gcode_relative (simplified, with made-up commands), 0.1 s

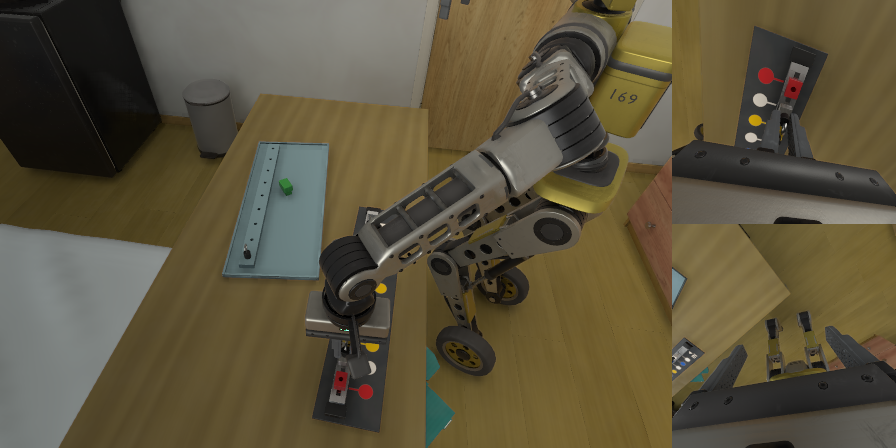R 341 -16 300, 0 0 -100, 0 -100 0, 110. L 119 743 52, 0 0 -100, 87 49 0, 12. Base. Camera -30 984 641, 39 -56 -73, -81 -59 1

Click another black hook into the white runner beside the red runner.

T2 G91 G1 X0.0 Y0.0 Z-2.6 A0.0 B0.0 C0.0 S0.0
